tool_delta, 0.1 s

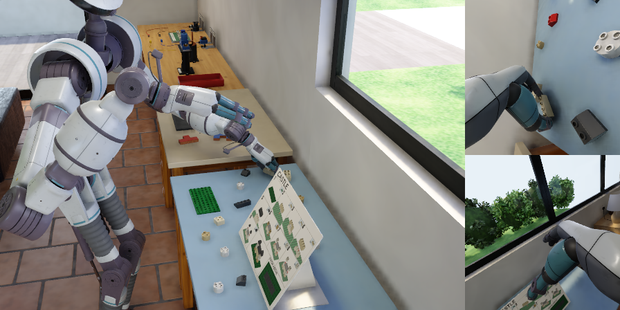R -19 506 1207, 57 61 55, 76 -14 -63, 119, tips 21 -14 152, 30 130 154, 6 130 155. L 165 1108 1995, 36 85 39, -73 1 68, 38, tips 21 -16 153, 21 -94 154, 9 -54 90. Base. Camera 1135, 0 46 89, 100 0 0

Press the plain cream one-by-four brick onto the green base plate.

R500500500t500500500 L503503470502500503485t501478497i503521496m500500496 B500500500
